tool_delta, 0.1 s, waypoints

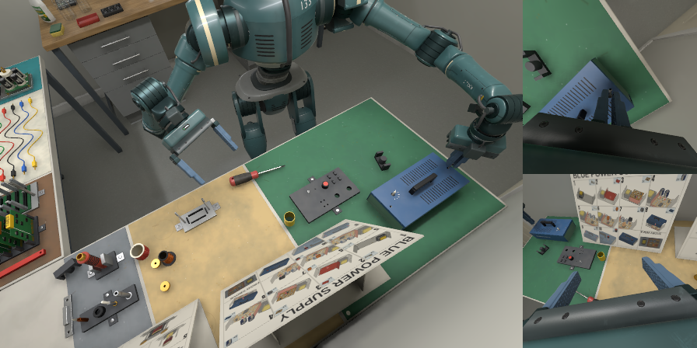R -155 490 337, 61 64 -47, -60 -1 -80, 110. L 502 651 405, -1 100 -1, 91 0 -41, 7. Base. Camera 747, -8 85 52, 100 9 0

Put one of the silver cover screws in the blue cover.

R500500500500500500500 L500501505499501501493 B500500500
